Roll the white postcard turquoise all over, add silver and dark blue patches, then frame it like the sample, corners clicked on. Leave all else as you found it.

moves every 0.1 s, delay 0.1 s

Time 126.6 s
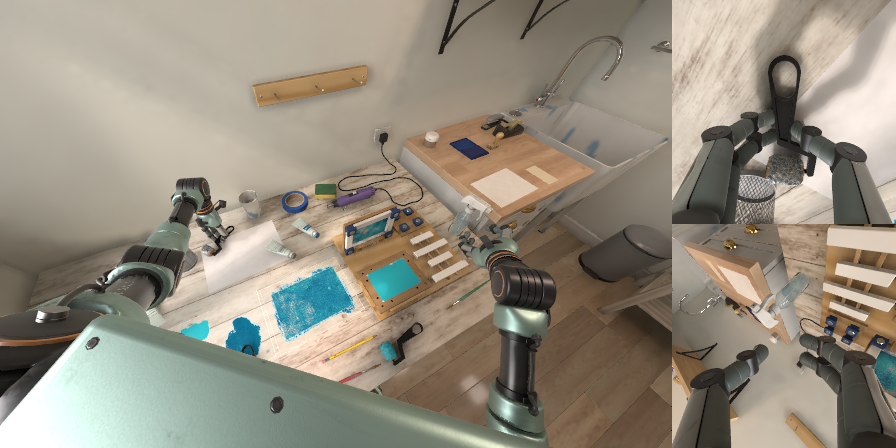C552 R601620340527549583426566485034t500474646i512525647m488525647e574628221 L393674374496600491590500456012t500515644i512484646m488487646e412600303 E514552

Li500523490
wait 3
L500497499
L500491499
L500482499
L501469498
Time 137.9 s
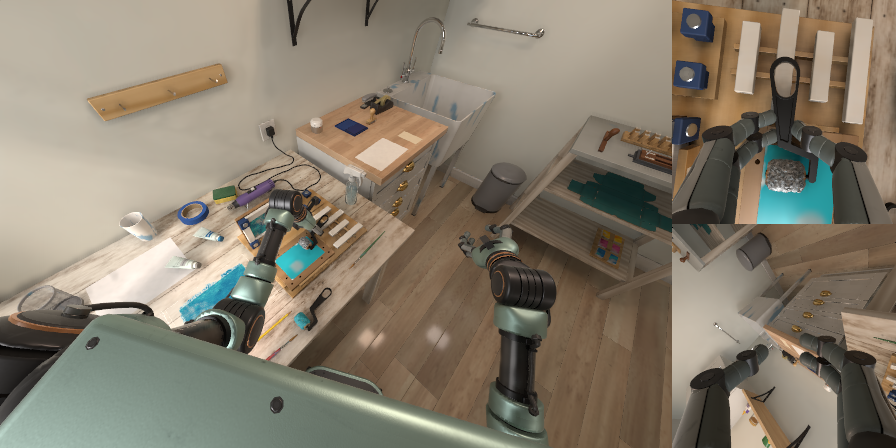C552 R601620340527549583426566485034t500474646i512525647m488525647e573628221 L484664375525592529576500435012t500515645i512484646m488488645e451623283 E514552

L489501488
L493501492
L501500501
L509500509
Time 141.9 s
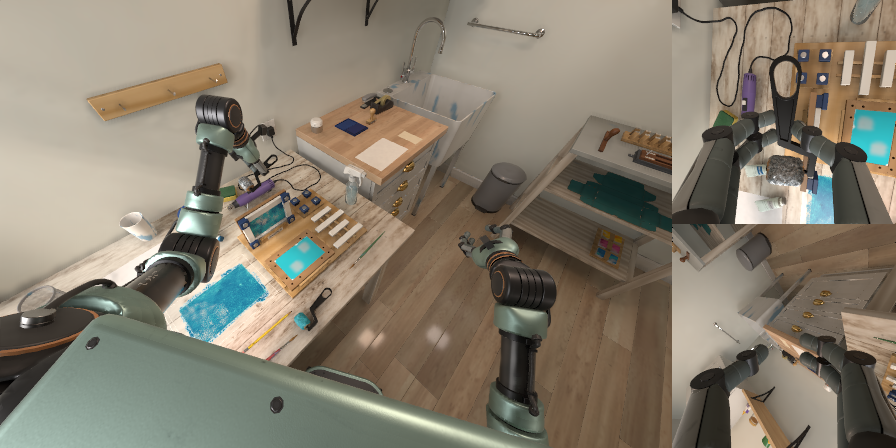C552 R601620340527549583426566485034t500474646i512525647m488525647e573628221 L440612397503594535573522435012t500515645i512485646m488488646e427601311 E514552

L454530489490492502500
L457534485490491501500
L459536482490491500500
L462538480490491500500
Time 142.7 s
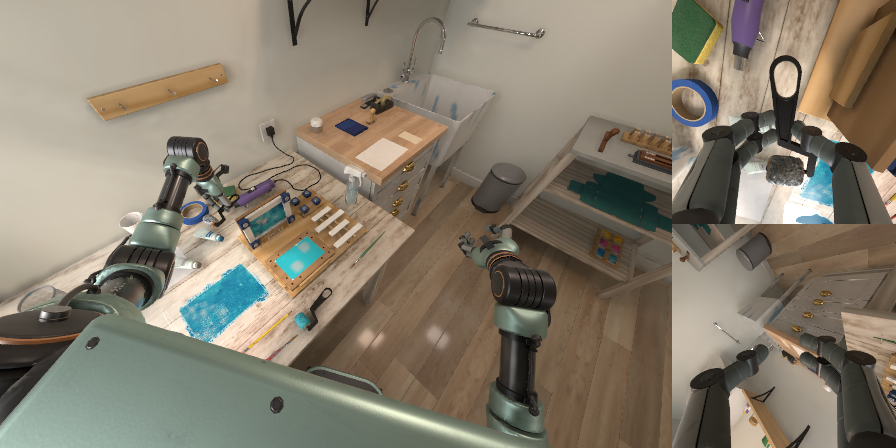C552 R601620340527549583426566485034t500474646i512525647m488525647e574628221 L405643382496600505587506452012t500515645i512485646m488488646e408599302 E514552

L476526479494493500500
L483518484496494500500
L489511489497496501500
L496504494
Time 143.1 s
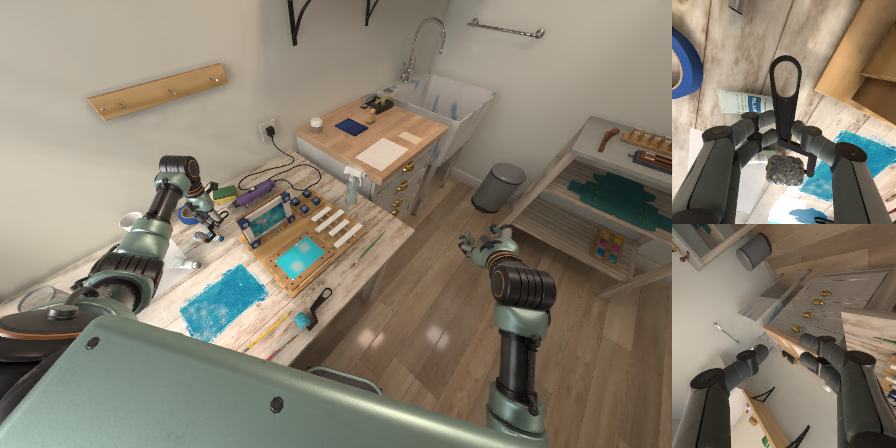C552 R601620340527549583426566485034t500474646i512525647m488525647e574628221 L395654375496600496592503460012t500515645i512485646m488488646e404599297 E514552

hold
L501499499
hold
B500501501
B501508509
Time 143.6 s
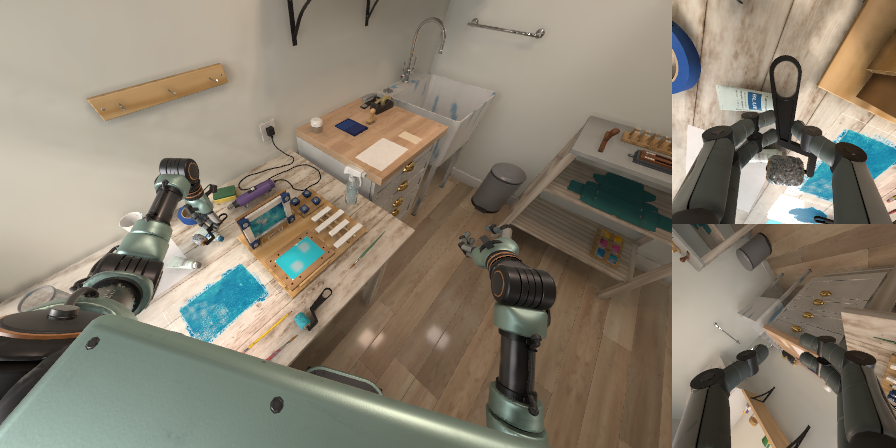C552 R601620340527549583426566485034t500474646i512525647m488525647e574628221 L394655374495600495592503461012t500515645i512485646m488488646e404599297 E514552

L500498499 B503521525
B505536542
B506548555
B506555563
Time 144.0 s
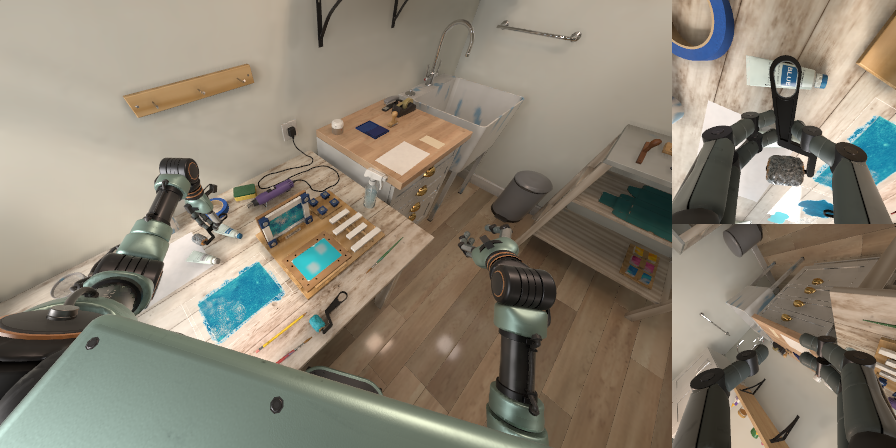C552 R600621340527549583426566485034t500474646i512525647m488525647e571628222 L393654374494600495592504461012t500515645i512485646m488488646e401599298 E514552

B505556564
B505554563
B505545554
B504532540
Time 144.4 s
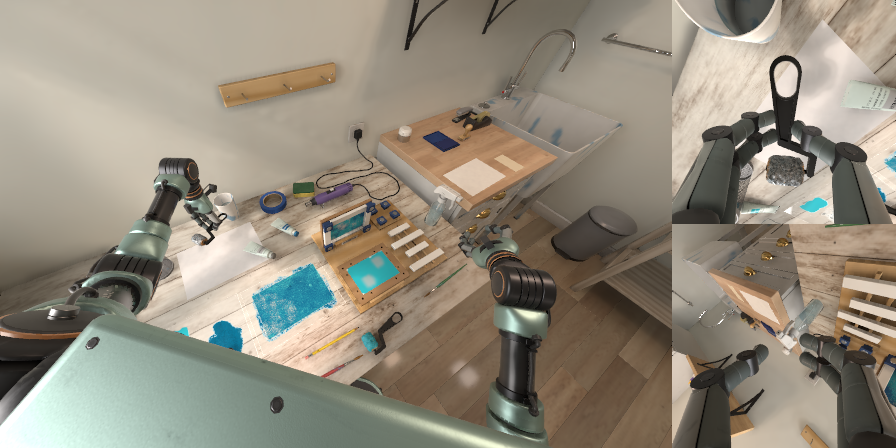C552 R601620339527549583427567485034t500474646i512525647m488525647e576628220 L395655373496600495592502461012t500515645i512485646m488488646e405599296 E514552

B502520525
hold
hold
hold
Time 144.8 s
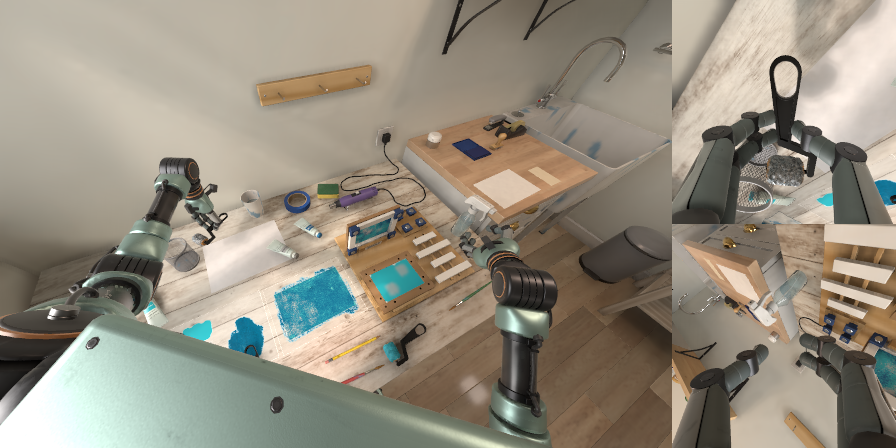C552 R602620339527549583427566485034t500474646i512525647m488525647e576628220 L395655373495600495592502461012t500515645i512485646m488488646e405599296 E514552

hold
hold
hold
hold
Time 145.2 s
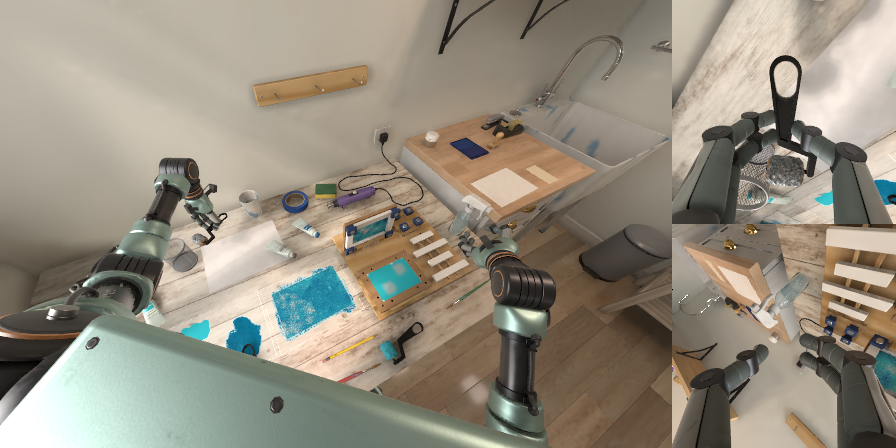C552 R601620340527549583427566485034t500474646i512525647m488525647e574628221 L394655374495600495592503461012t500515645i512485646m488488646e404599297 E514552

hold
hold
hold
L500511499
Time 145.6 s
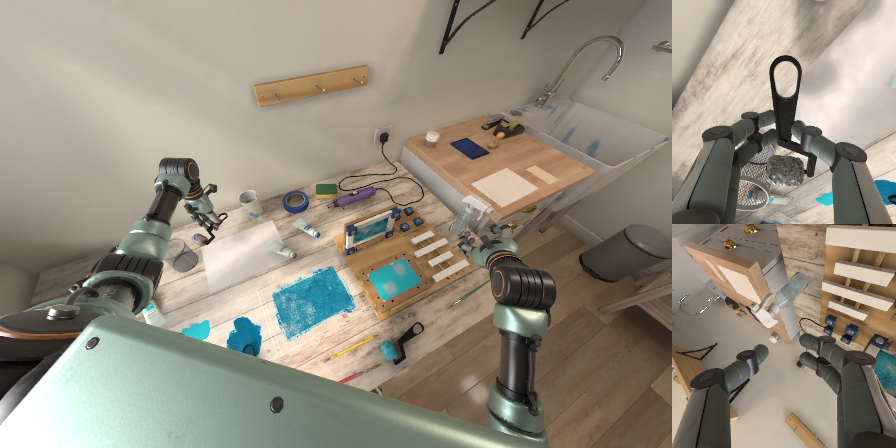C552 R601620340527549583426566485034t500474646i512525647m488525647e573628221 L394655374495600495592503461012t500515645i512485646m488488646e403599297 E514552

L499524500
L499534500499499501500
L499537501
L500531500499500501500
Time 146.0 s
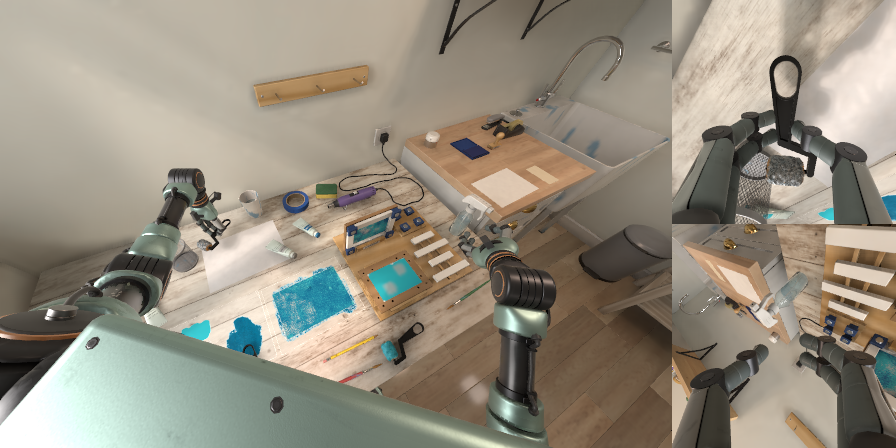C552 R601620340527549583426566485034t500474646i512525647m488525647e574628221 L394668374494600494592503462012t500515645i512485646m488488646e409602299 E514552

L500521499
L499509499
L500502499
hold
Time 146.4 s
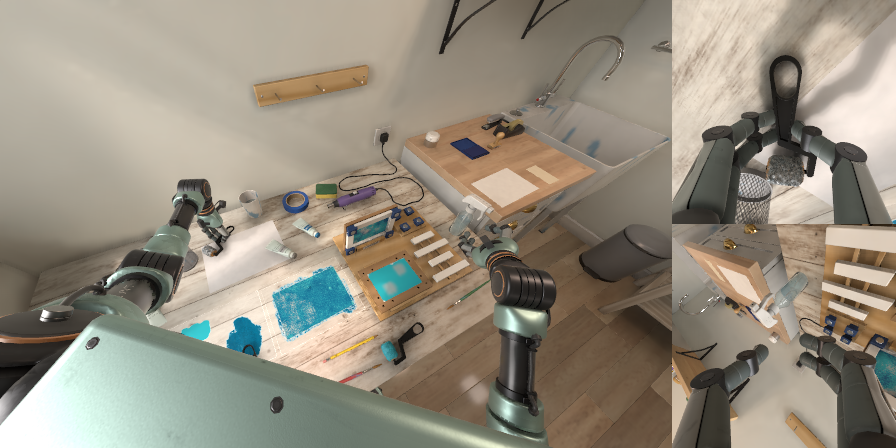C552 R601620340527549583426566485034t500474646i512525647m488525647e574628221 L393675374494600493592503461012t500515645i512485646m488488646e412602301 E514552

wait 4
L501498498
hold
hold
hold
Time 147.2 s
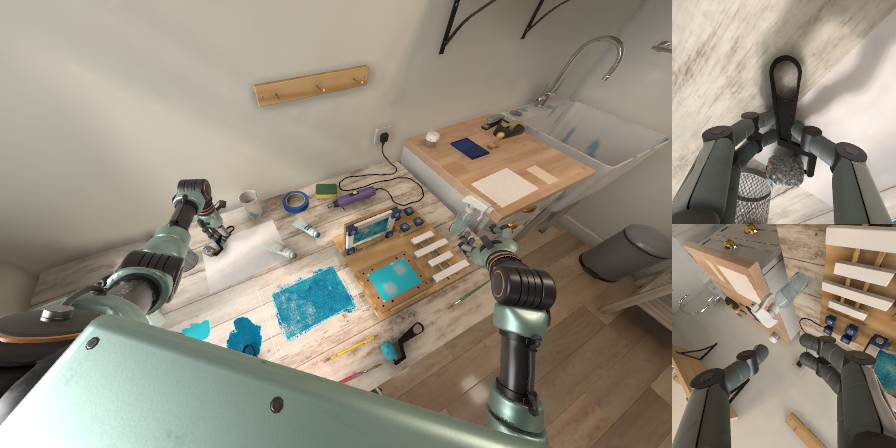C552 R601620340527549583426566485034t500474646i512525647m488525647e574628221 L394674374494600494592503461012t500515645i512485646m488488646e411602301 E514552

Lt500486495i500513495m500512495
Lt500499500i500501500m500501500
Lt500501500i500499500m500499500
Lt500502499i500497500m500497500
Lt500503499i500496499m500496499
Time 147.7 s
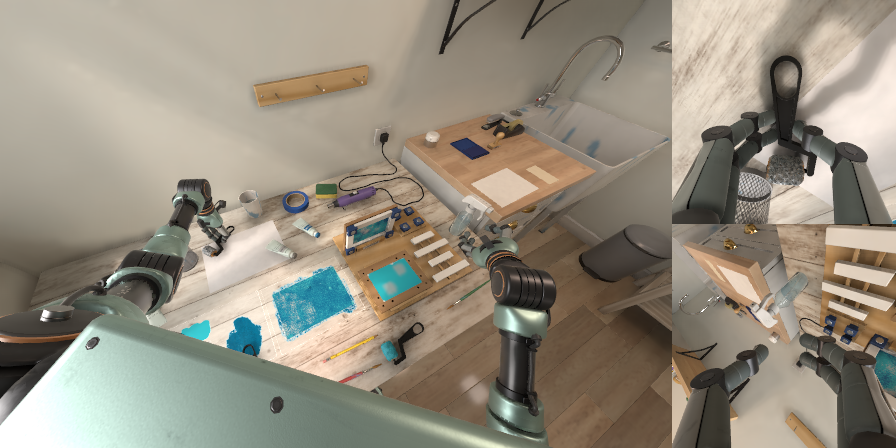C552 R601620340527549583426566485034t500474646i512525647m488525647e574628221 L393674374494600494592503461016t500518645i512483646m488486646e411602301 E514552

Lt500507500i500492500m500490500
Lt500508500
Lt500505501i500495501
hold
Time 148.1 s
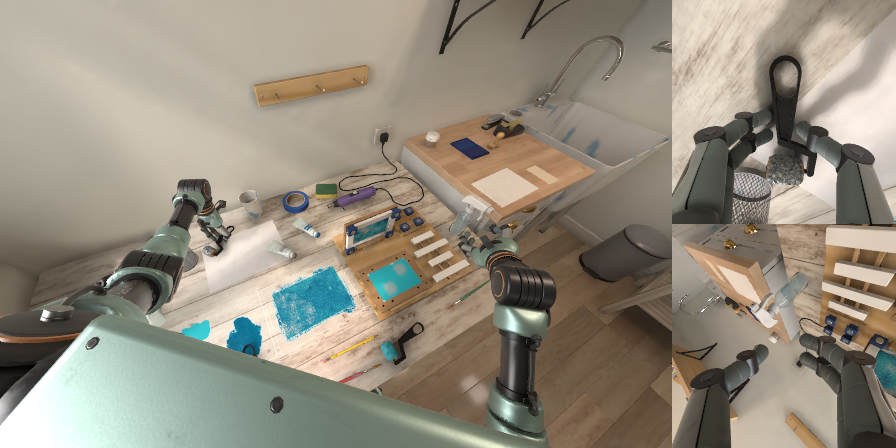C552 R601620340527549583426566485034t500474646i512525647m488525647e574628221 L393674374494600494592503461029t500523645i512477646m488479646e411602301 E514552

hold
L500493499t500501500m500499500
L500484499
L500475499
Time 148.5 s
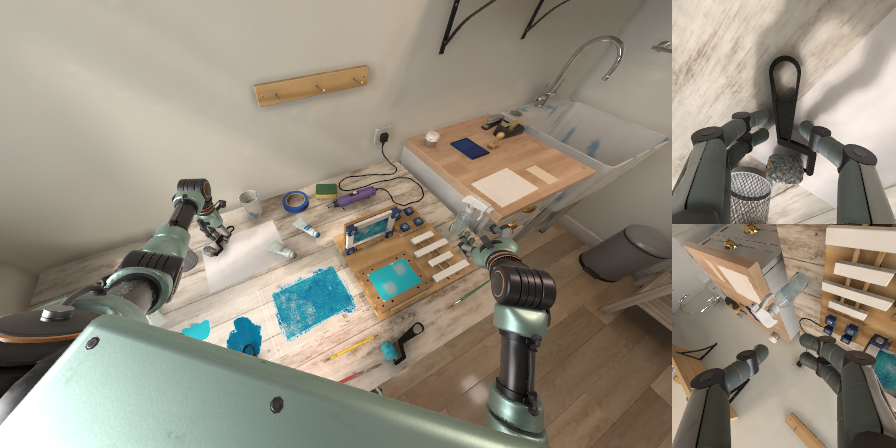C552 R601620340527549583426566485034t500474646i512525647m488525647e574628221 L393673374494600494592503461033t500526646i512475647m488476646e411602300 E514552

L500468498500499500500
L494465494500494500500
L487468489500486499500
L478468484500478498500
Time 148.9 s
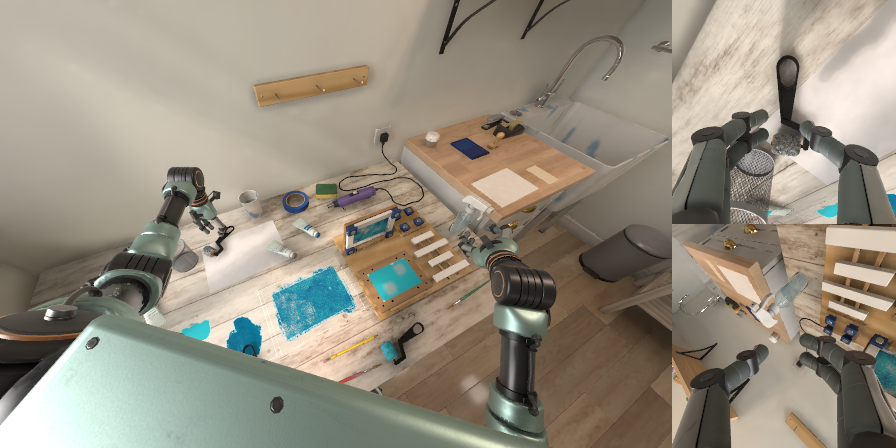C552 R601620340527549583426566485034t500474646i512525647m488525647e573628221 L392661373494600494593503464034t500526645i512475647m488475646e406600298 E514552

L470465478499472498500
L468464477499470498500
L471467479499473498500
L478473483499479499500
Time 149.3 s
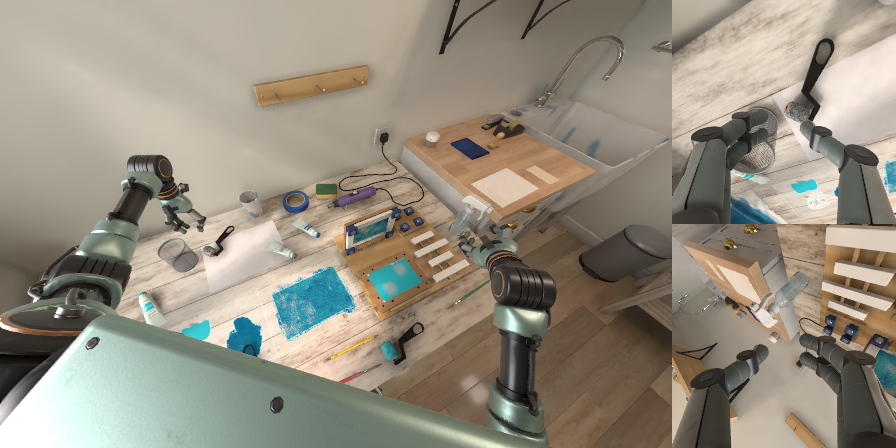C552 R601620340527549583426566485034t500474646i512525647m488525647e574628221 L379645365500600492600501507034t500526645i512475647m488475646e388588290 E514552

L485482489499485500500
L491489493499491500500
L497495496
hold
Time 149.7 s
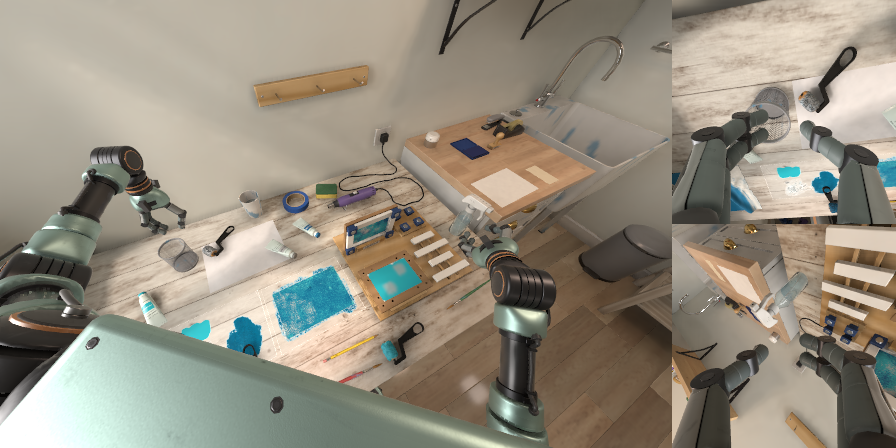C552 R601620340527549583426566485034t500474646i512525647m488525647e574628221 L373639361502600490596500526034t500526645i512475647m488475646e384584287 E514552

L501499499500500500500
hold
B500498501
B498493503
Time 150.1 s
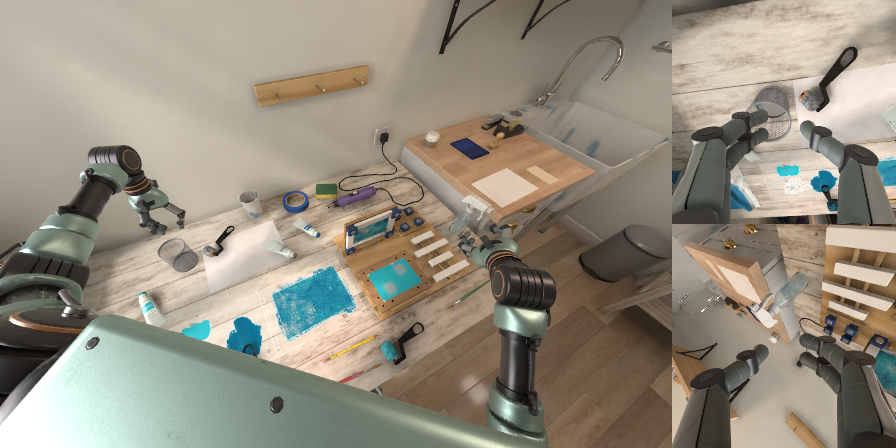C552 R601620340527549583426566485034t500474646i512525647m488525647e574628221 L373639361503599490596500527034t500526645i512475647m488475646e384584287 E514552

B496485506
B495477509
B493468512
B491461515
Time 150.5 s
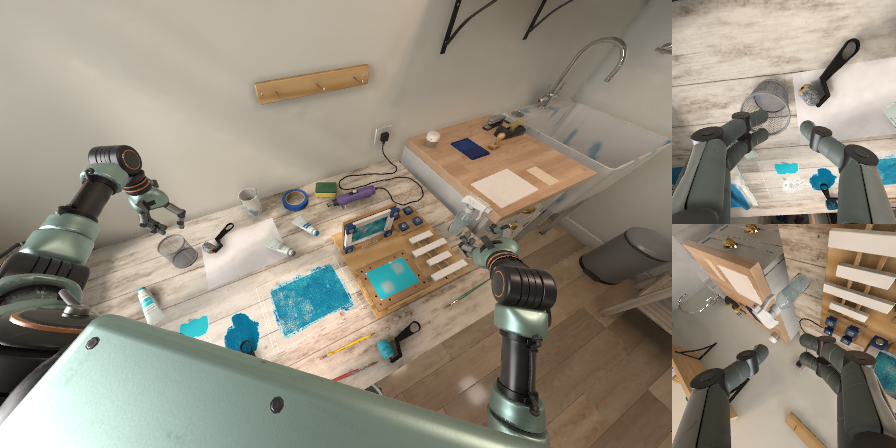C552 R602620339527549583427566485034t500474646i512525647m488525647e577628220 L374639360503599490596500526034t500526645i512475647m488475646e387584285 E514552

B490454518
B489449521
B488445522
B487440524
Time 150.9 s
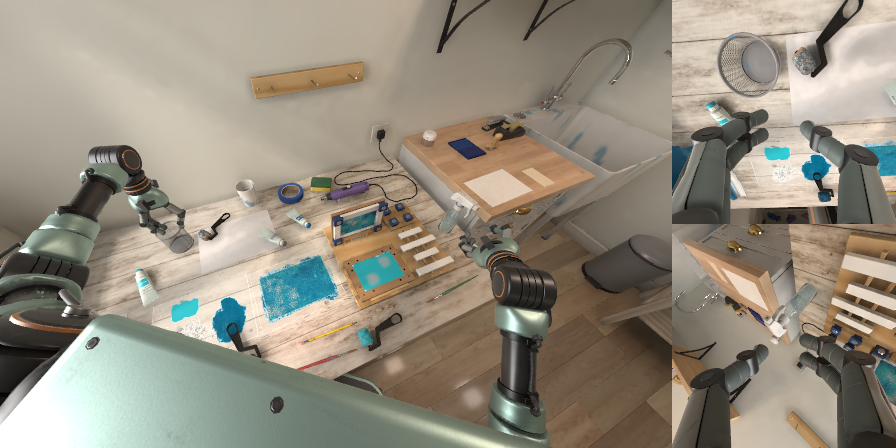C552 R601620340527549583426566485034t500474646i512525647m488525647e575628221 L374639361503599490596500526034t500526645i512475647m488475646e384584287 E514552

B487437525
B486433527
B485432528
B485432527
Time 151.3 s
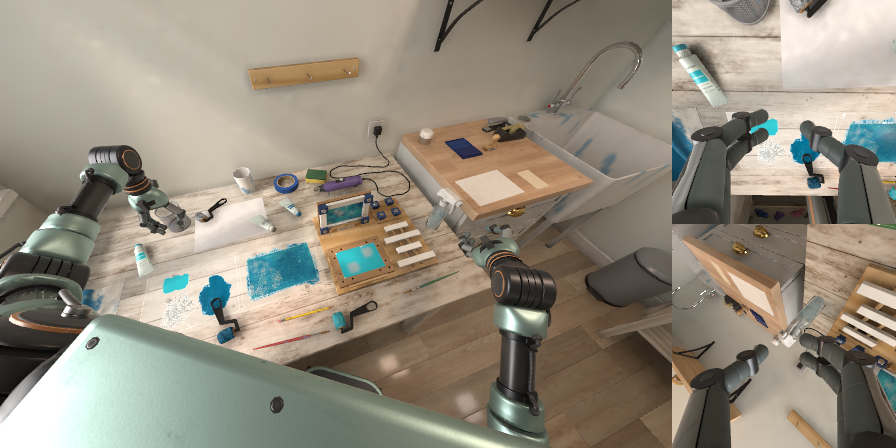C552 R601620340527549583426566485034t500474646i512525647m488525647e578628220 L374639361503599490596500527034t500526645i512475647m488475646e387584284 E514552

B486432527
L500499499 B486433527
B486434526
B487438524
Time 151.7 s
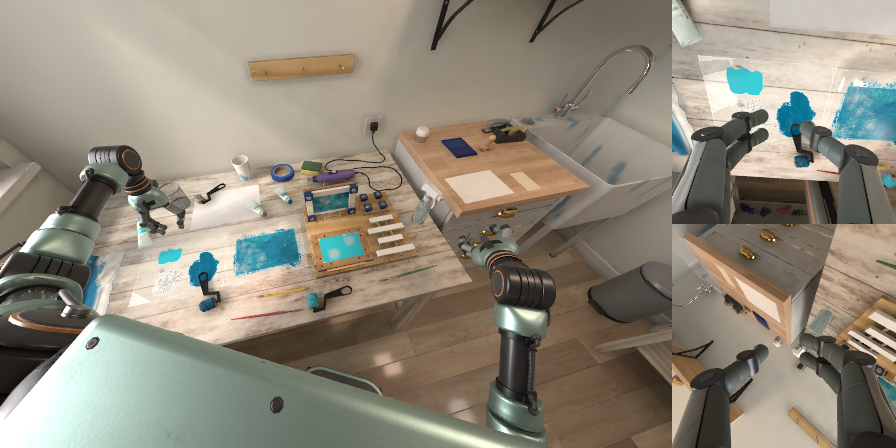C552 R601620340527549583426566485034t500474646i512525647m488525647e577628221 L373639361503599490596500527034t500526645i512475647m488475646e387584285 E514552

B488441524
B489446522
B489451520
B490458517
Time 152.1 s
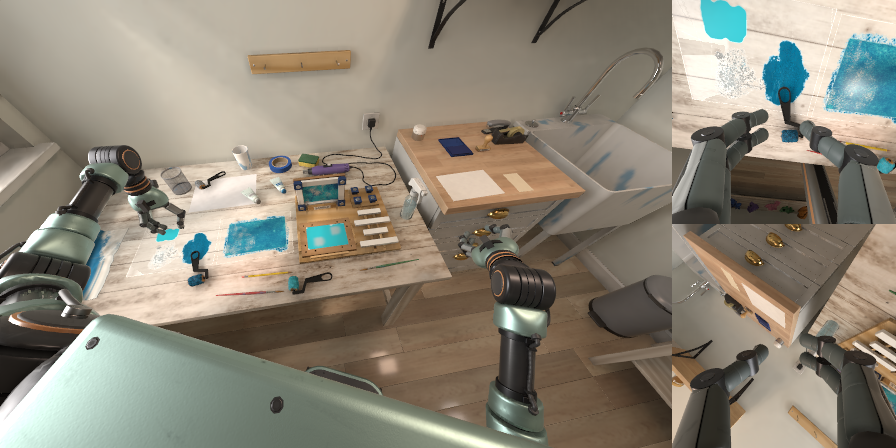C552 R601620340527549583426566485034t500474646i512525647m488525647e573628222 L373638361502600490596500527034t500526645i512475647m488475646e384584288 E514552

B492465514
B494472511
B495479509
B497487506
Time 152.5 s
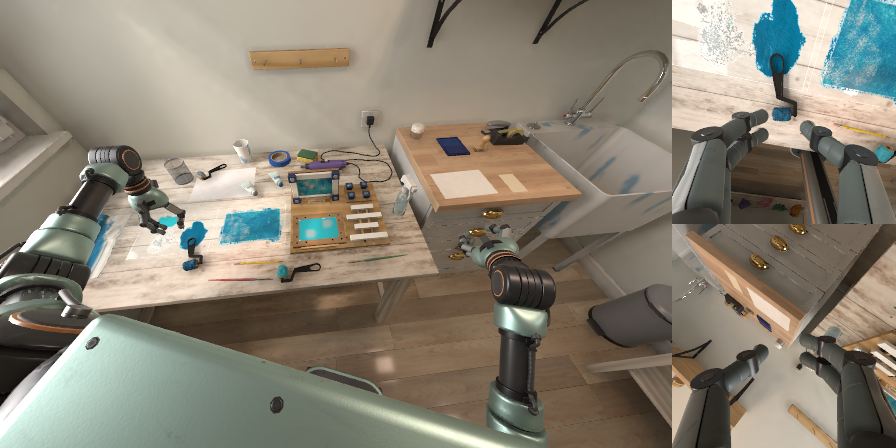C552 R601620340527549583426566485034t500474646i512525647m488525647e573628222 L373638361502600490596500527034t500526645i512475647m488475646e383584288 E514552

hold
hold
hold
hold
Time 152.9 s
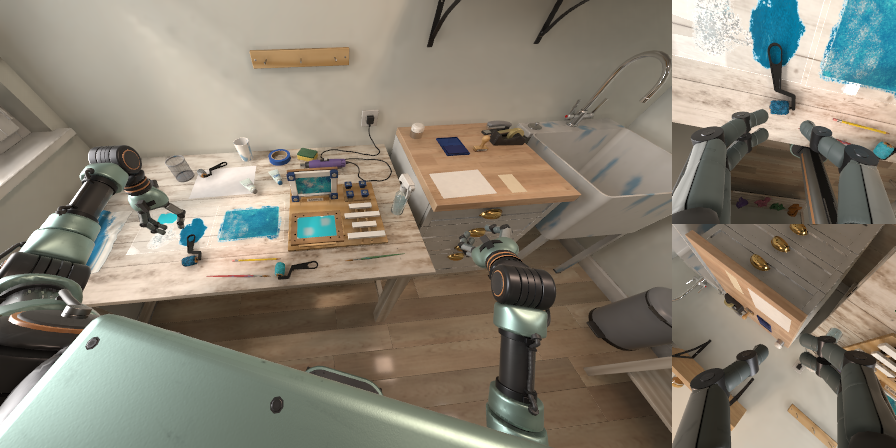C552 R601620340527549583426566485034t500474646i512525647m488525647e574628221 L373639361502599490596500526034t500526645i512475647m488475646e384584288 E514552

hold
hold
hold
hold
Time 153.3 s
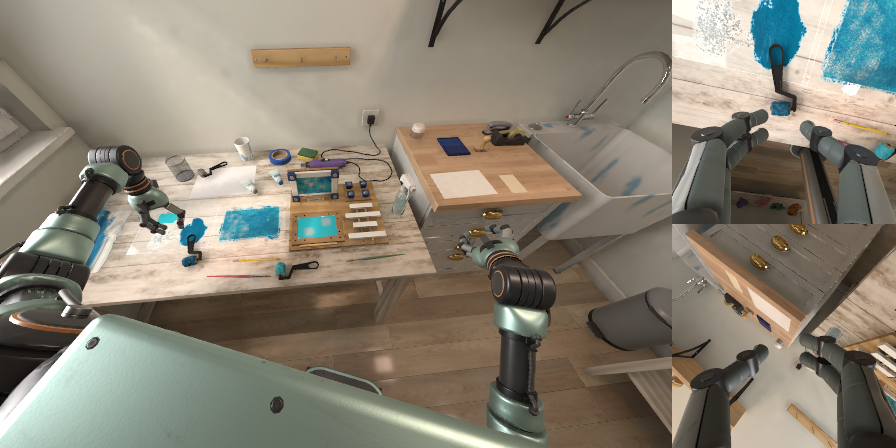C552 R601620340527549583426566485034t500474646i512525647m488525647e574628221 L373639361502599490596500526034t500526645i512475647m488475646e384584288 E514552

hold
hold
L499508500
L497518501
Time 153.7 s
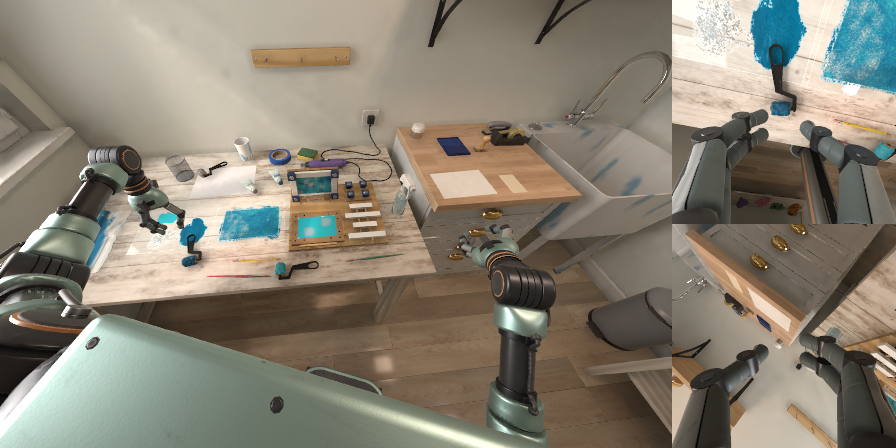C552 R601620340527549583426566485034t500474646i512525647m488525647e574628221 L373639361502599490596500526034t500526645i512475647m488475646e385584288 E514552

L495530503
L493537505
L493537505
L494532504
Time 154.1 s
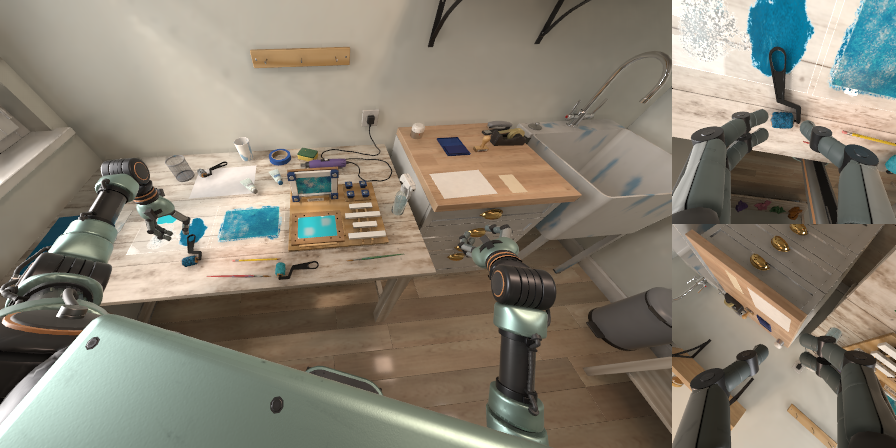C552 R601620340527549583426566485034t500474646i512525647m488525647e574628221 L371651362503599490596500527034t500526645i512475647m488475646e390589291 E514552

L496524501
L499515499
L500507499
hold
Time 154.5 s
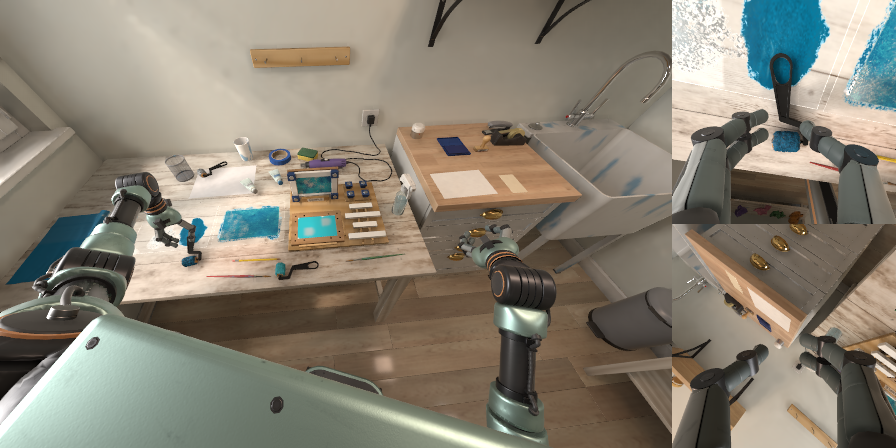C552 R601620340527549583426566485034t500474646i512525647m488525647e574628221 L369663364503599490596500526034t500526645i512475647m488475646e396592296 E514552

hold
hold
L500507499
L500515499
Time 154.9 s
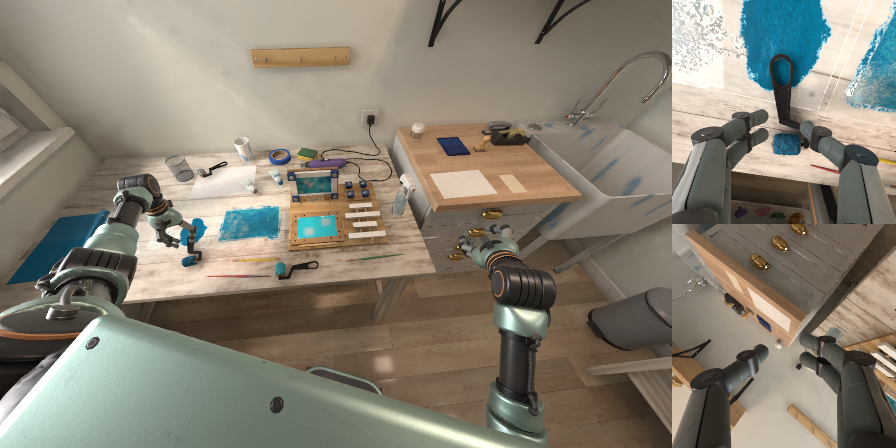C552 R601620340527549583426566485034t500474646i512525647m488525647e574628221 L368665364503599490596500527034t500526645i512475647m488475646e396592297 E514552

L501519499
L501519500
L500515499
L501510499
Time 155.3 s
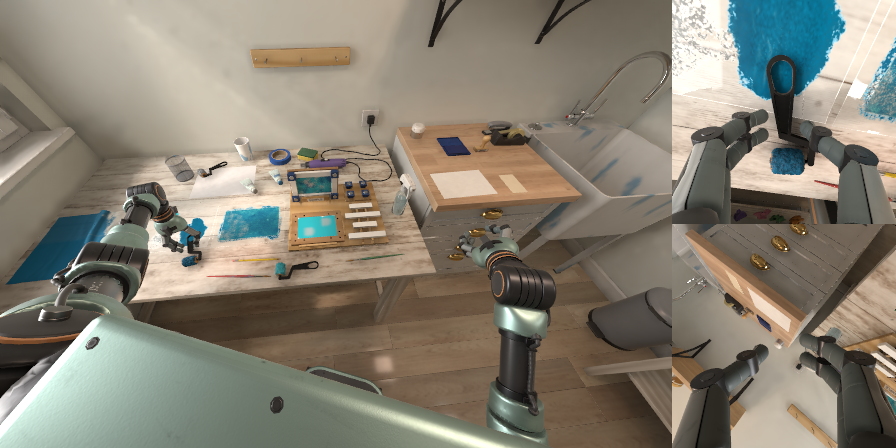C552 R601620340527549583426566485034t500474646i512525647m488525647e574628221 L369673364503599490596500527034t500526645i512475647m488475646e400593300 E514552

L501504499
hold
hold
hold
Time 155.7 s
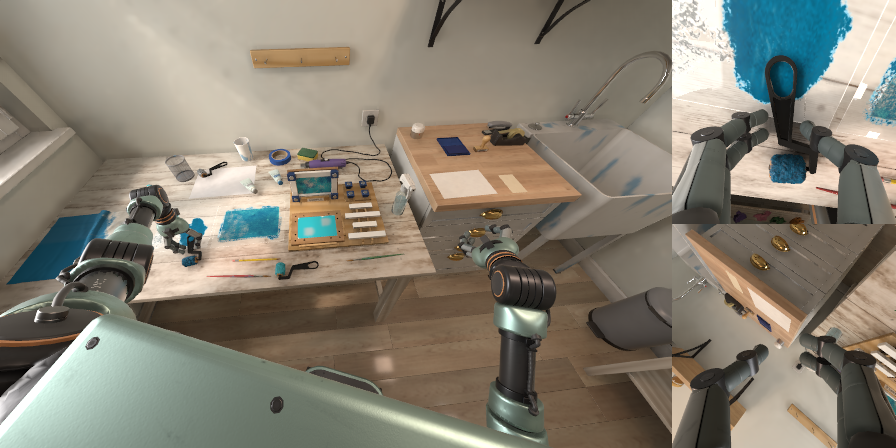C552 R601620340527549583426566485034t500474646i512525647m488525647e574628221 L368674364502600490596500527034t500526645i512475646m488475646e401593302 E514552

Lt500496500i500504500m500503500
Lt500495500m500504500
Lt500495500
Lt500495500i500504500m500504500
Lt500495500i500504500m500504500
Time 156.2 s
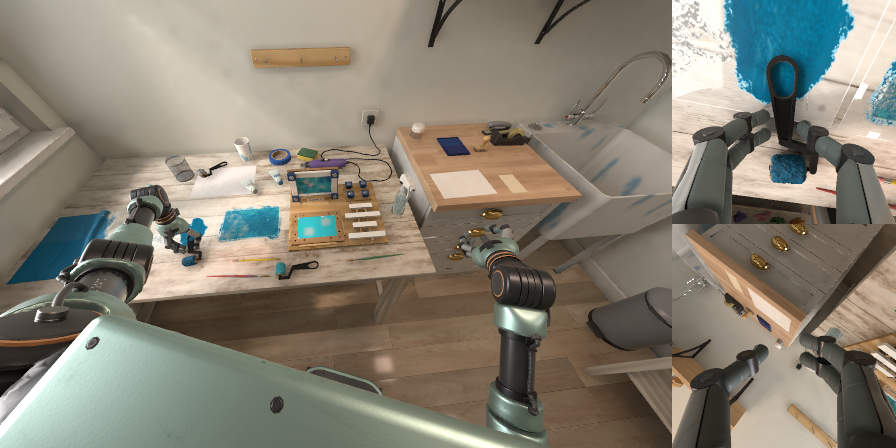C552 R601620340527549583426566485034t500474646i512525647m488525647e574628221 L368674364502600490596501527027t500522645i512477646m488478646e401593302 E514552

Lt500495500m500504500
Lt500495500i500504500m500504500
Lt500495500m500504500
Lt500495500i500504500m500504500
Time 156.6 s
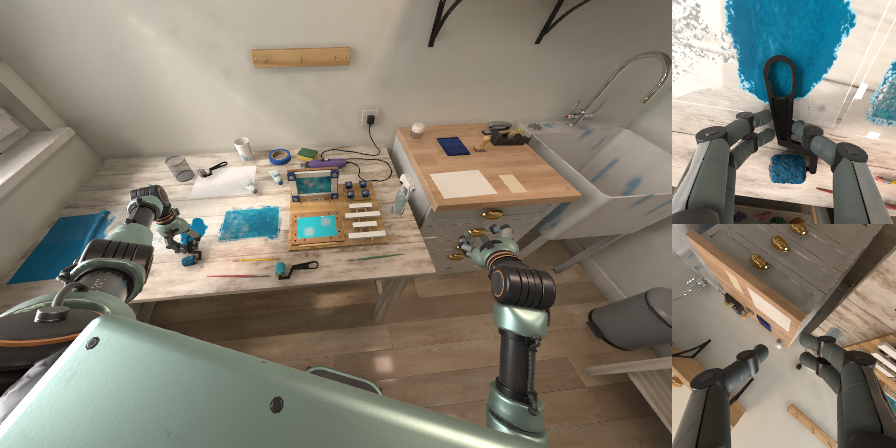C552 R601620340527549583426566485034t500474646i512525647m488525647e574628221 L368674364502600490596501527018t500516646i512480646m488483646e401593302 E514552

Lt500501500i500499501m500504501
Lt500493497i500505499m500505499
L501500498t500481491i500514495m500514494
Lt500470484i500523491m500522489
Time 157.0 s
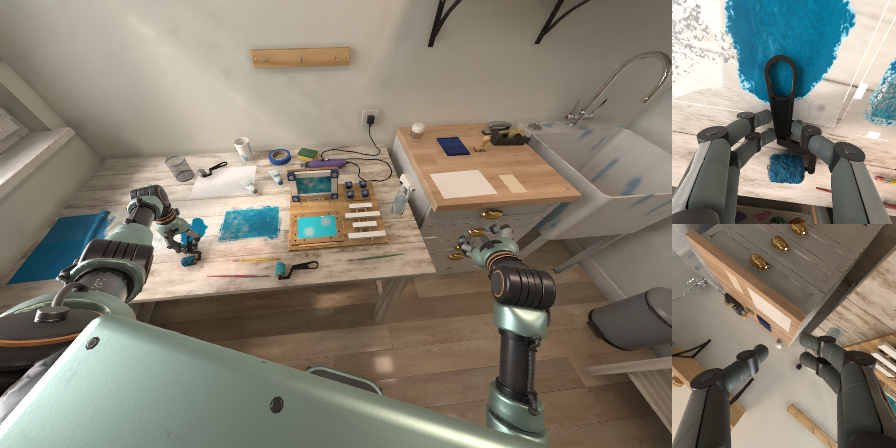C552 R601620340527549583426566485034t500474646i512525647m488525647e574628221 L368674364502600490596501526015t500515645i512480646m488485647e401593302 E514552

Lt500469482i500524490m500523488
hold
Lt500471483
hold
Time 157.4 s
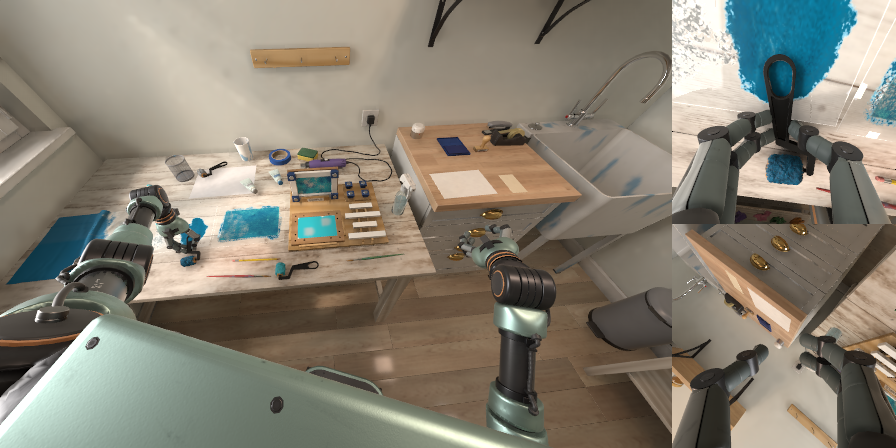C552 R601620340527549583426566485034t500474646i512525647m488525647e574628221 L368675364502600490596500526012t500512645i512481646m488485646e401593301 E514552

L501499499
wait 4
L501497499
L501489499
L501479499
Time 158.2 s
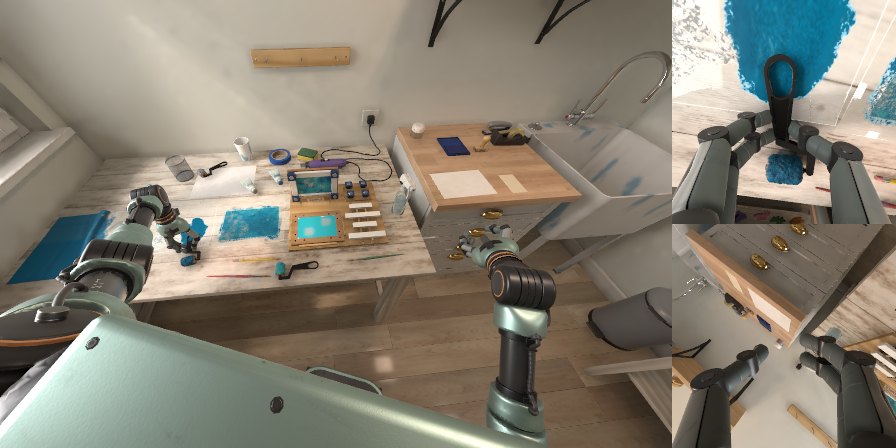C552 R601620340527549583426566485034t500474646i512525647m488525647e574628221 L369674364502599490596500526012t500512645i512481646m488485646e401593301 E514552

L503469498501501500500
L506465499501502499500
L517472502501506497500
L530484506501511495500
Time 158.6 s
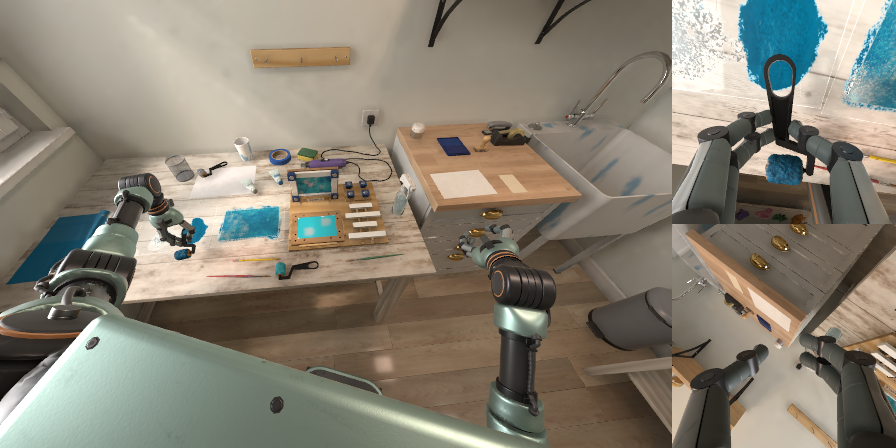C552 R601620340527548583426566485034t500474646i512525647m488525647e574628221 L372661365504600492598498522012t500512645i512481646m488485646e395593295 E514552

L543492509502517494500
L552495512503520493500
L558495513504522491500
L558494513505523491500
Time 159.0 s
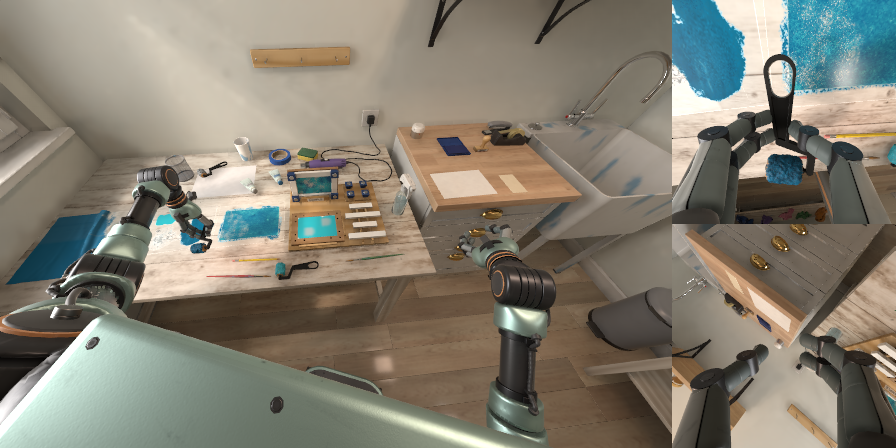C552 R601620340527549583426566485034t500474646i512525647m488525647e574628221 L394658370512599494599488493012t500512645i512481646m488485646e399597295 E514552

L558495513506523492500
L560495514506523492500
L560495514507523492500
L559495514508523492500
